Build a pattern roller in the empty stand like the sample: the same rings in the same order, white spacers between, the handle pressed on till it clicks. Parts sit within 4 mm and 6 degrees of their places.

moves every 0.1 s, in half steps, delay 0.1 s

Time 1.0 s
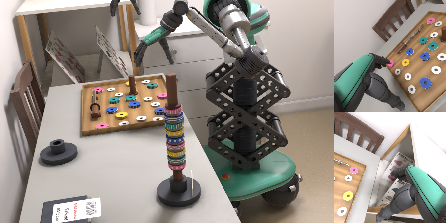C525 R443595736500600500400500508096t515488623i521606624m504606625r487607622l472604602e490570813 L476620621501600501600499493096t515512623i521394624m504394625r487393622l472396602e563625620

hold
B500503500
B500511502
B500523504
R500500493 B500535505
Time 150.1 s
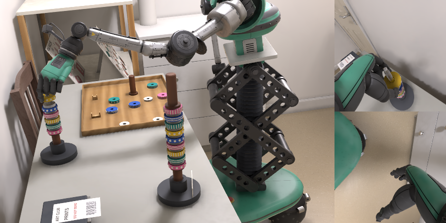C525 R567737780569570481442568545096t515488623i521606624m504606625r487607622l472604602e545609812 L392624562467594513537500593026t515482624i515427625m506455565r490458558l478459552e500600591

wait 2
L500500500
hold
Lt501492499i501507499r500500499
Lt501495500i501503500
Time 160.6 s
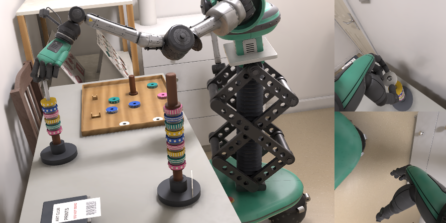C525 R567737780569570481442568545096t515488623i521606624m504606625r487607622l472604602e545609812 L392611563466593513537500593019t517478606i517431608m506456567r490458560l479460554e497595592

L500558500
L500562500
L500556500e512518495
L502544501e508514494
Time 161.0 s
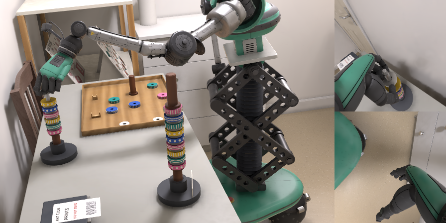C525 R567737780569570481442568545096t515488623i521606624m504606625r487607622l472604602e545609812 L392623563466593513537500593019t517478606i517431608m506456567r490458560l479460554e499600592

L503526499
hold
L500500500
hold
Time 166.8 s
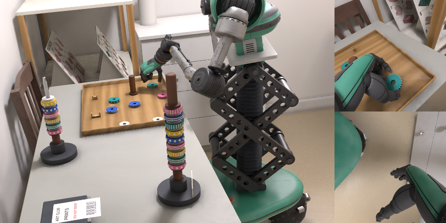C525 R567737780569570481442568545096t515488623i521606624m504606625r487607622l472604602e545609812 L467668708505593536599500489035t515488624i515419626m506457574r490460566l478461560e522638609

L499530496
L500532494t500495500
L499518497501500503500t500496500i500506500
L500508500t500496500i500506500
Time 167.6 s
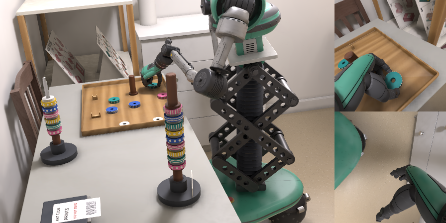C525 R567737780569570481442568545096t515488623i521606624m504606625r487607622l472604602e545609812 L467673707504593536599500488027t515484624i515427626m506457574r490460566l478461560e524639608

L499454496500498500500m500500497l501500497
L495420490500496500500t500492499i500506499m500500497r500500497e476486496
L490400478500494500500m500500497r500500497l500500497e468480494
L485392463500490500500m500500497r500500497e470478490
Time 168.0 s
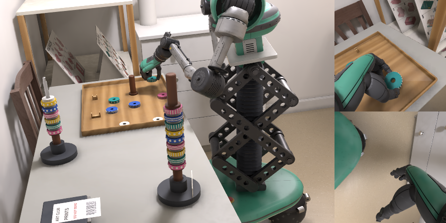C525 R567737780569570481442568545096t515488623i521606624m504606625r487607622l472604602e545609812 L466662706504593536600500490026t515483624i515428625m506456570r490460563l479461557e522638608

L479398447500486500500e475476486
L472410432500480500500m500500497r500500497l500499498e481474475
L465424419500478500500
L460440409498476499500
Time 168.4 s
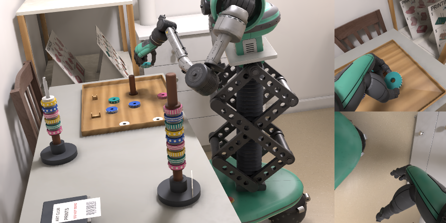C525 R567737780569570481442568545096t515488623i521606624m504606625r487607622l472604602e545609812 L461642694499593537600500502026t515483624i515428625m506456567r490460560l479460554e517633605

L460452403498474499500m500499498r499499499l500499498
L459458398500472500500
L458462398500470500500
L456466397500470500500r500498499
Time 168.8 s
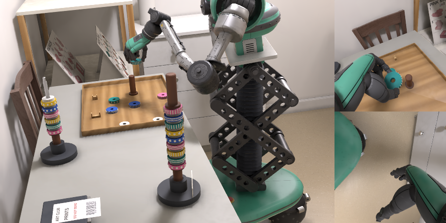C525 R567737780569570481442568545096t515488623i521606624m504606625r487607622l472604602e545609812 L453633674493593536598500520026t515483624i515428625m506455565r490459558l478459552e518628596

L456466397500472500500e509470461
L458466398500472500500e509470461
L458464398498472499500e506470468
L458466398498470499500e506474475
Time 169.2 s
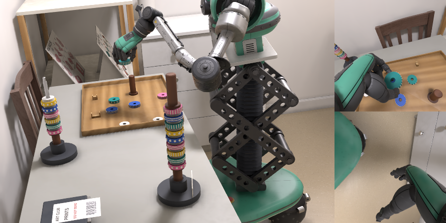C525 R567737780569570481442568545096t515488623i521606624m504606625r487607622l472604602e545609812 L443626653486593534592500539026t515483624i515428625m506455565r490458557l478459552e520623588

L456466397499470502500e503474478
L456468397499470502500
L455466399500472500500
L456464397500472500500
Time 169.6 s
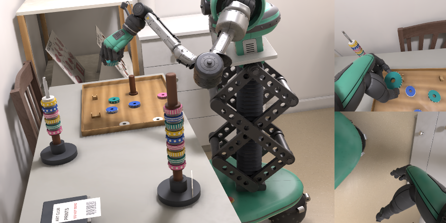C525 R567737780569570481442568545096t515488623i521606624m504606625r487607622l472604602e545609812 L434619632479593530582500557026t515483624i515428625m506455565r490458557l478459552e521618584

L457464400500472500500
L458464398497470501500
L458466398498470499500
L458466398500470500500
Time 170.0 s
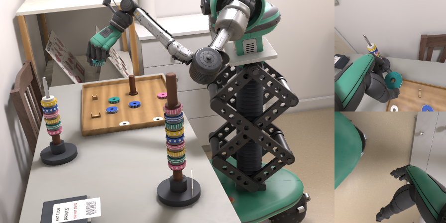C525 R567737780569570481442568545096t515488623i521606624m504606625r487607622l472604602e545609812 L425612611474593525569500572026t515483624i515428625m506455565r490458557l478459552e518613582

L457466400500472500500
L455466399499472502500e475466500
L455466399499470502500e470464503
L456466397499472502500e468462507
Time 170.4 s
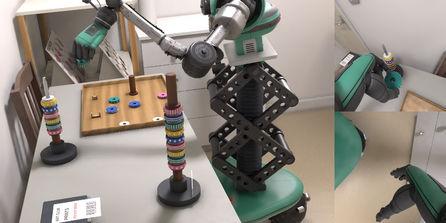C525 R567737780569570481442568545096t515488623i521606624m504606625r487607622l472604602e545609812 L415606591470593520553499585026t515483624i515428625m506455565r490458557l478459552e514607582

L455472399498474499500
L456478397497480501500
L456488402497486501500
L464496417499492502500
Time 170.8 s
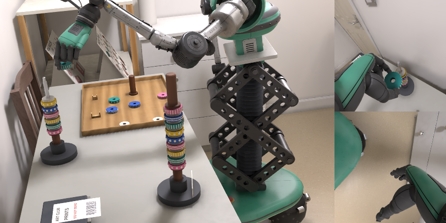C525 R567737780569570481442568545096t515488623i521606624m504606625r487607622l472604602e545609812 L406600570468593515539499592026t515483624i515428625m506455565r490458557l478459552e507599584

L473500441
L485500468497498501500
hold
hold
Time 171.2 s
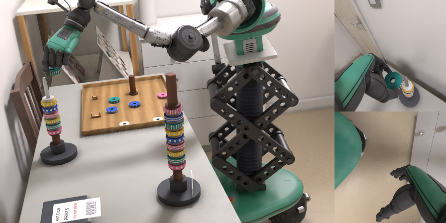C525 R567737780569570481442568545096t515488623i521606624m504606625r487607622l472604602e545609812 L401600559467593514536499593026t515483624i515428625m506455565r490458557l478459552e502594586

L499500502
hold
L488502505
L467502510
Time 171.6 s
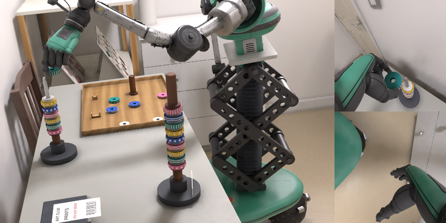C525 R567737780569570481442568545096t515488623i521606624m504606625r487607622l472604602e545609812 L401600559467593513536500593026t515483624i515428625m506455565r490458557l478459552e502594586

L455502515
L457506515
L474512510
L488518505
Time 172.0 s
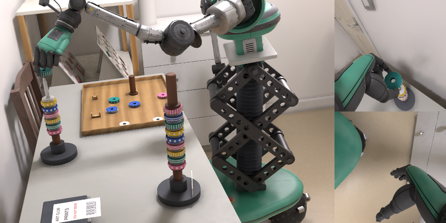C525 R567737780569570481442568545096t515488623i521606624m504606625r487607622l472604602e545609812 L393601562467593513536500593026t515483624i515428625m506455565r490458557l478459552e497591591

L498524499
L501532498
L500540500
L500546500
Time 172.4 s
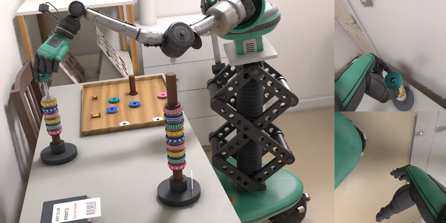C525 R567737780569570481442568545096t515488623i521606624m504606625r487607622l472604602e545609812 L393607562467593513536500593026t515483624i515428625m506455565r490458557l478459552e497593592

L500552500
L501554498
L500548500
L500536500
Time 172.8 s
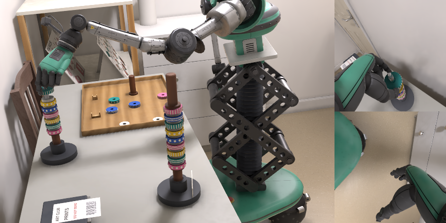C525 R567737780569570481442568545096t515488623i521606624m504606625r487607622l472604602e545609812 L393618562467593513536500593026t515483624i515428625m506455565r490458557l478459552e499598591

L500520500
L500508500
hold
hold
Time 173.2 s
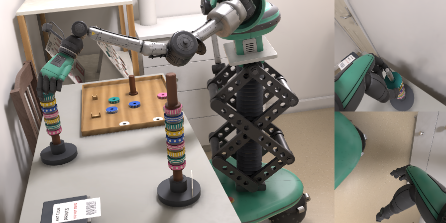C525 R567737780569570481442568545096t515488623i521606624m504606625r487607622l472604602e545608812 L392621562466593513536500593026t515483624i515428625m506455565r490458557l478459552e500600591

hold
Lt499494500i501505500
Lt499501501i501495502m500500501
Lt500511502i500481502m500501504r500500502l501500501
Lt500523500i500474499m500500506r500501504l500501501
Lt501525499i500473497m500500506r500503505l501502505
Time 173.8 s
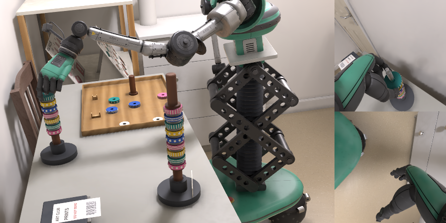C525 R567737780569570481442568545096t515488623i521606624m504606625r487607622l472604602e545609812 L393621562467593513536500593032t514485625i515421627m506456566r490458558l478459552e500600591

Lt500518497m500500506r500502506l500501504
Lt500510498r500501505l500501503
Ll500500502
hold
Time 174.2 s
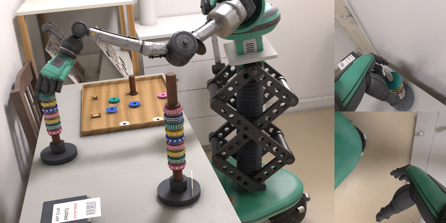C525 R567737780569570481442568545096t515488623i521606624m504606625r487607622l472604602e545609812 L392622562467593513536500593070t515510623i515395624m506456573r490460564l478460556e499600592

Ll500500502
hold
L512498495t500491501i500510501l500500502
L535492488t500485501i500516500l501500501e534512467
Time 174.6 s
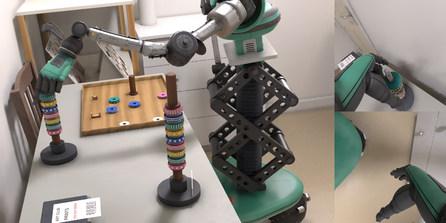C525 R567737780569570481442568545096t515488623i521606624m504606625r487607622l472604602e545609812 L392622562467593513536500593071t515512623i515395624m506456574r490460566l478461559e499600592

L556490483500504500500t500485499i500516496
L562492483500514500500t500488494i500513489
L557496491502524501500t500489487i500512484
L546502502500532500500t501489484i500504492
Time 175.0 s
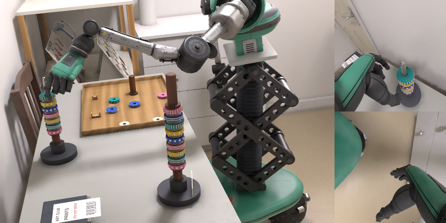C525 R567737780569570481442568545096t515488623i521606624m504606625r487607622l472604602e545609812 L403620559467593515542500591042t515493621i515417618m506456574r490460566l479461559e508603584

L537506510501538498500t500495491i501503493
L532508512501542498500i500500499
L532508511500542500500t499498501i500504499m500500499r500500499l500500499
L532508511500542500500t500499500i500500501m500500501r500500501l500501500
